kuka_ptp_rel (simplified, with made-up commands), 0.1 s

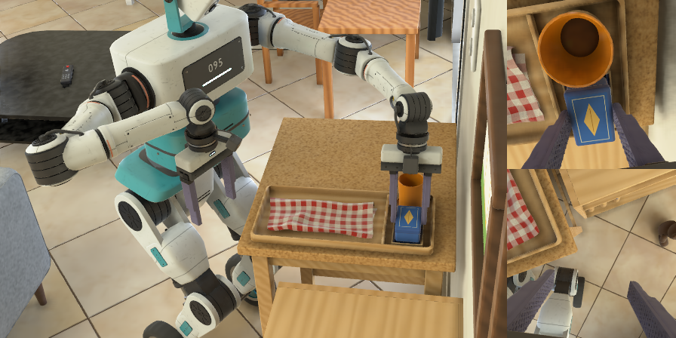R joints 111 61 -97 131 -74 93 -111, 329 -230 142, 0 0 -100, 0 -100 0, 100. L joints 85 9 -79 43 -93 80 -29, 651 62 59, 12 -23 -97, 88 48 0, 55. Torso joints 259. Base. Camera 1297 -1037 1125, -58 57 -58, 75 66 -10

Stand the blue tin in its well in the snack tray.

L: PTP_REL {A1 -0.34, A2 -0.16, A3 -0.11, A4 -0.31, A5 -0.08, A6 -0.35, A7 -0.22}
L: GRIP(74.2)
